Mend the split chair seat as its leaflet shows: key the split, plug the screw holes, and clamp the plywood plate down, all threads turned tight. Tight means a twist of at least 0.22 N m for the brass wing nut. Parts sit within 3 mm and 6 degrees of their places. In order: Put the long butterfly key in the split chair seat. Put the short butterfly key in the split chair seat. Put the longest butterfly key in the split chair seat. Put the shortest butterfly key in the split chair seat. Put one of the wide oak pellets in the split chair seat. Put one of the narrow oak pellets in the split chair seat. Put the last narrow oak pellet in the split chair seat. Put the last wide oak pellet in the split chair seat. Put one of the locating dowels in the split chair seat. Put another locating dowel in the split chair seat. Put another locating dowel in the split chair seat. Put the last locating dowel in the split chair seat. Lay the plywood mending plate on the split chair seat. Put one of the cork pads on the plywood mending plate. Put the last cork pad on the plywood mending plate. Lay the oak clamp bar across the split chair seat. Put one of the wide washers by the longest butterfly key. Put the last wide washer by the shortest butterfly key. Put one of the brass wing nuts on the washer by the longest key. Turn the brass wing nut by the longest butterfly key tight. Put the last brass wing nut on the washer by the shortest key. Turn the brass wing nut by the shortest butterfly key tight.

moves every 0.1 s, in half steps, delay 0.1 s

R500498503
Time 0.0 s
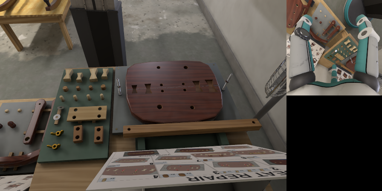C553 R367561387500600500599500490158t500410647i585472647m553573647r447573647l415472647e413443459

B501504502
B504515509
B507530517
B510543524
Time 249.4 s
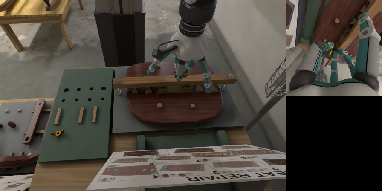C553 R534601345499600500530500595011t500486646i590471645m508511646r492512646l410471645e499468411

R606500546500428497500t500510494m497495497r504491495l500500499
R613500548500430500500
R617506548500436500500
R617510548499444498500
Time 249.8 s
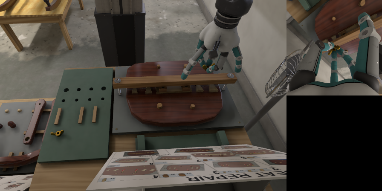C553 R558602355499600500476500597011t500486646i590471645m508511646r492512646l411471645e510470415

R608518545500458497500
R594524540500470497500
R570530531500482497500
R549534523500492500500
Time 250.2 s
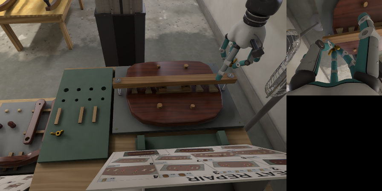C553 R581607364500600500449500586011t500486646i589471645m508511646r491512646l411471645e523478418

R528532514500496500500
R512526506t500507496i499500500m499497498r502493496l501500501
R502512503
hold
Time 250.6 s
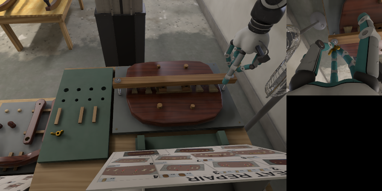C553 R587613366499600500446500584012t500486646i589471645m508511646r491512646l411471645e528484418

Rm498497499
hold
hold
hold
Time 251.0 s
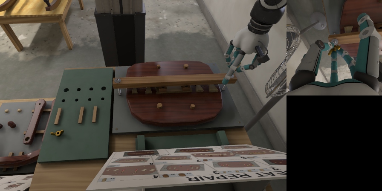C553 R587613366500600500447500585012t500486646i588471645m508511646r491512646l411471645e529484418

R496498501
hold
hold
hold
R497506502499500498500
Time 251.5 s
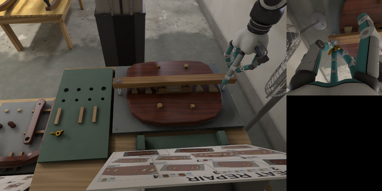C553 R587614366500600500447500585012t500486646i588471645m508511646r491512646l411471645e528484418

R494516502
R494520502
R497516502
R498510501
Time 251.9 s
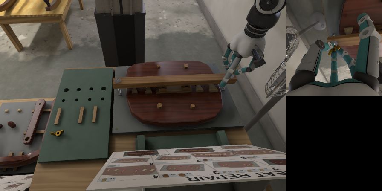C553 R586617366500600500447500585012t500486646i588471645m508511646r491512646l411471645e529486418

R498506501
hold
hold
hold
R497500502
